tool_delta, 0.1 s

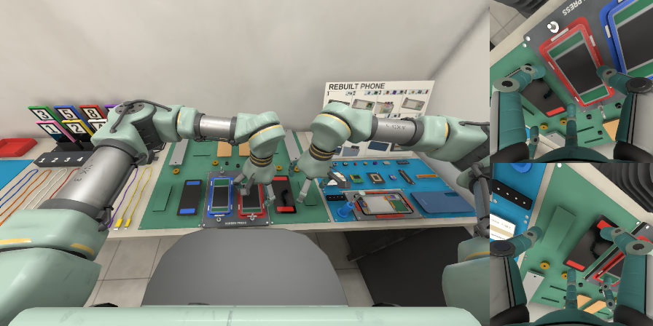R 195 448 301, 0 100 0, -100 0 -4, 99, tips 0 -58 147, 50 29 146, -50 29 147. L 40 462 293, -1 100 0, -100 -1 -3, 88, tips 0 52 147, 45 -26 147, -45 -26 147. Base. Head 0 48. Camera 517, 0 75 67, 100 0 0

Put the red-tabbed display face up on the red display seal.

R500500500500500500501t500500500i500500500m500500500 L501498498501500500499t500500500i499500500m500500500 B500500500
